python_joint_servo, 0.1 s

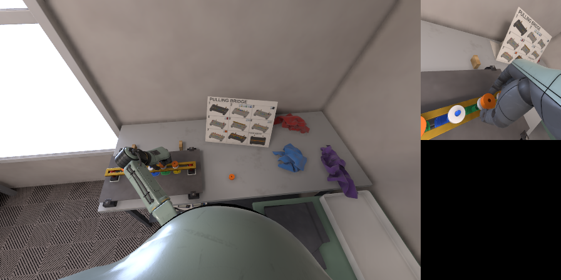R joints -51 19 85 -37 -97 75, 511 346 133, -1 0 -100, 86 -52 0, 23, tips 19 27 148, 20 85 150, 8 52 87, -13 49 78. Torso joints 836. Base. Head 10 53. Camera 103 13 948, 60 10 -80, 17 -98 0
arm.servo_j([-0.892, 0.325, 1.491, -0.641, -1.693, 1.313])
arm.gripper.move(0.023)
arm.move_thumb(0.019, 0.027, 0.148)
arm.move_index(0.020, 0.085, 0.150)
arm.move_middle(0.008, 0.052, 0.087)
arm.move_ring(-0.013, 0.049, 0.078)
torso.move(0.836)
base.move(0.000, 0.000, 0.000)
head.move(0.174, 0.921)

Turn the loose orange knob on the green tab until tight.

arm.servo_j([-0.853, 0.230, 1.626, -0.555, -1.514, 1.007])
arm.move_middle(0.007, 0.052, 0.089)
arm.move_ring(-0.013, 0.048, 0.079)
head.move(0.172, 0.921)
